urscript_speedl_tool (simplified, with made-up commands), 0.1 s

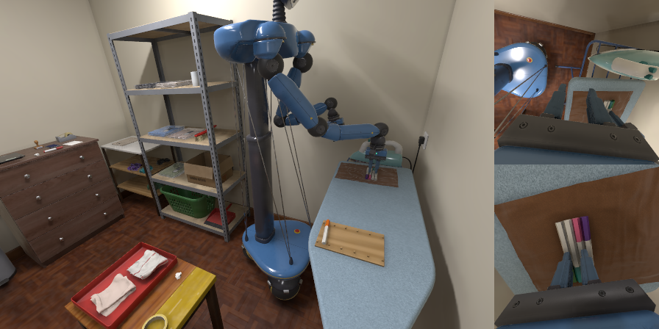R 635 568 1074, 0 100 0, -87 0 50, 19. L 538 463 1332, 24 96 -14, 82 -27 -50, 40. Base. Camera 1476, -3 41 91, 100 8 0

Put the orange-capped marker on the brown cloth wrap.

right: speedl(in_tool([0.004, 0.002, -0.054, 0.00, 0.00, 0.00]), a=5)
right: rq_move(203)
left: speedl(in_tool([0.000, 0.000, 0.000, 0.00, 0.00, 0.00]), a=5)
left: rq_move(146)
set_base([0.000, 0.000, 0.00])
